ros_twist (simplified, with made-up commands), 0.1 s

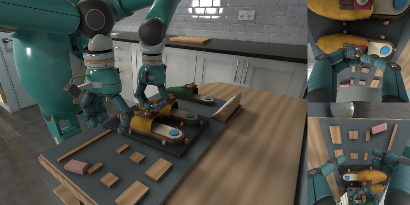R 463 -233 944, 1 1 -100, -100 -3 -1, 60, tips 0 -39 138, 12 38 139, -12 38 139. L 444 -34 903, -1 0 -100, 100 4 -1, 3, tips 0 12 129, 12 -12 130, -12 -4 129. Base. Camera 778 -489 1192, -53 73 -43, 81 58 0

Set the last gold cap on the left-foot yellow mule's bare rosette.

right_twist: {linear: {x: 0.000, y: 0.000, z: 0.000}, angular: {x: 0.00, y: 0.00, z: 0.00}}
right_gripper: {position: 0.060}
right_thumb: {thumb_x: 0.000, thumb_y: 0.000, thumb_z: 0.000}
right_index: {index_x: 0.000, index_y: 0.000, index_z: 0.000}
right_middle: {middle_x: 0.000, middle_y: 0.000, middle_z: 0.000}
left_twist: {linear: {x: 0.002, y: 0.001, z: -0.015}, angular: {x: 0.00, y: 0.00, z: 0.00}}
left_gripper: {position: 0.000}
left_thumb: {thumb_x: 0.000, thumb_y: 0.000, thumb_z: 0.000}
left_index: {index_x: 0.000, index_y: 0.000, index_z: 0.000}
left_middle: {middle_x: 0.000, middle_y: 0.000, middle_z: 0.000}
cmd_vel: {linear: {x: 0.000, y: 0.000}, angular: {z: 0.00}}
